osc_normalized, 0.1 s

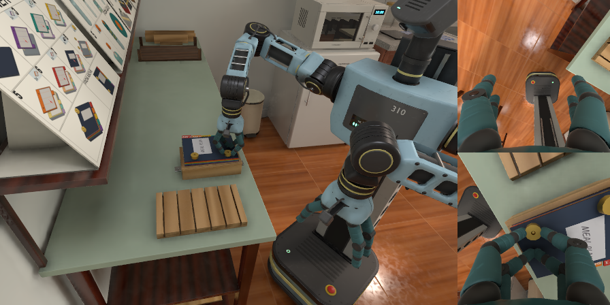R 401 -322 886, 0 0 -100, 65 -76 1, 17, tips 18 -17 131, 19 16 131, -19 6 127, -19 -5 127. L 500 114 982, 0 0 -100, 0 -100 0, 112, tips 19 66 131, 19 -66 131, -19 -66 131, -19 66 131. Base. Camera 900 213 1449, -53 -57 -62, -76 65 6

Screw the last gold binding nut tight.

[-0.009, 0.008, 0.000, 0.000, -0.001, -0.154, 0.96, 0.000, 0.000, 0.000, 0.000, 0.000, 0.000, 0.000, 0.000, 0.000, 0.000, 0.000, 0.000, 0.000, 0.000, 0.000, 0.000, 0.000, 0.000, -1.00, 0.000, 0.000, 0.000, 0.000, 0.000, 0.000, 0.000, 0.000, 0.000, 0.000, 0.000, 0.000, 0.000, 0.000, 0.000]
